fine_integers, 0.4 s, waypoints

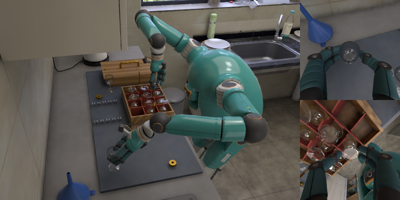R 336 -32 124, -1 0 -100, -70 -71 1, 39, tips 0 -28 145, 12 28 146, -12 28 147. L 603 364 89, 66 -23 -71, -34 -94 -1, 40, tips 0 28 145, 12 -28 147, -12 -28 147. Base. Camera 658 1084 828, -21 -80 -57, -97 24 2
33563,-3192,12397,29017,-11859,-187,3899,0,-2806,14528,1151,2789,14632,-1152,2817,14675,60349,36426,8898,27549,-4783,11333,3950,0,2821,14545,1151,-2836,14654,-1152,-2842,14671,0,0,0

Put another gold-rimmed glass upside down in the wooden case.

33706,-3147,11766,29053,-11873,-370,2507,0,-2411,14396,1151,2478,14569,-1152,2407,14597,60344,36365,13873,27541,-4783,11341,2501,0,1745,14258,1152,-2146,14506,-1151,-1966,14491,11,-1,0
